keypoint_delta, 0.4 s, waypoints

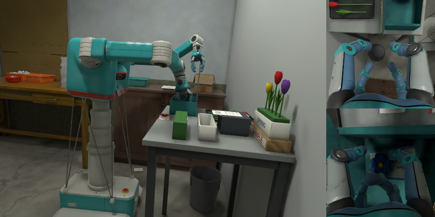R 137 213 1126, 24 91 -34, -52 42 74, 9, tips 0 -40 123, 26 0 125, 0 -17 79, -27 0 125. L 229 22 1388, 4 87 -50, -80 -28 -54, 45, tips 0 29 123, 29 0 123, 0 -29 123, -29 0 123. Base. Camera 1043, 1 21 98, 100 -6 0

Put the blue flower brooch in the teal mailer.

R500522500499503504503499497t500500501i495500499m500500500r505500499 L500500500496499498504501503t500500501i500500500m500500500r500500500 B500500500
